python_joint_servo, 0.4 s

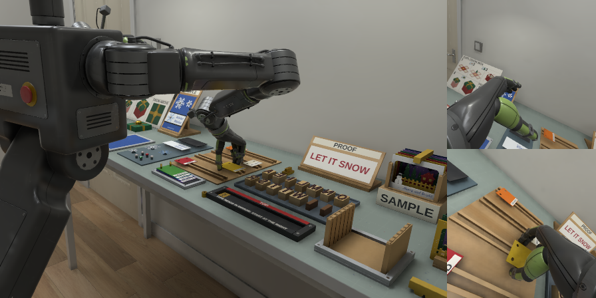R joints 92 41 -119 112 -141 69 -75, 495 -187 840, 1 -1 -100, 96 -27 1, 61, tips 15 9 125, 24 84 126, 7 85 125, -10 40 66, -21 39 60. L joints 42 29 -8 135 34 -88 79, 495 151 1175, 51 -69 -51, -86 -43 -26, 96, tips 15 12 123, 21 -106 124, 4 -106 125, -13 -107 122, -28 -104 102. Torso joints 412. Base. Camera -461 -714 1229, 83 48 -30, 51 -86 4
right.servo_j([1.601, 0.723, -2.076, 1.956, -2.459, 1.197, -1.308])
right.gripper.move(0.061)
right.move_thumb(0.015, 0.009, 0.125)
right.move_index(0.024, 0.084, 0.126)
right.move_middle(0.007, 0.085, 0.125)
right.move_ring(-0.010, 0.040, 0.066)
right.move_little(-0.021, 0.039, 0.060)
left.servo_j([0.733, 0.499, -0.141, 2.349, 0.598, -1.536, 1.375])
left.gripper.move(0.096)
left.move_thumb(0.015, 0.012, 0.123)
left.move_index(0.021, -0.106, 0.124)
left.move_middle(0.004, -0.106, 0.125)
left.move_ring(-0.013, -0.107, 0.122)
left.move_little(-0.028, -0.104, 0.102)
torso.move(0.412)
base.move(0.000, 0.000, 0.000)

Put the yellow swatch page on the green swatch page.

right.servo_j([1.603, 0.724, -2.075, 1.958, -2.458, 1.199, -1.307])
right.gripper.move(0.053)
right.move_thumb(0.015, 0.013, 0.125)
right.move_index(0.024, 0.080, 0.126)
right.move_middle(0.006, 0.080, 0.125)
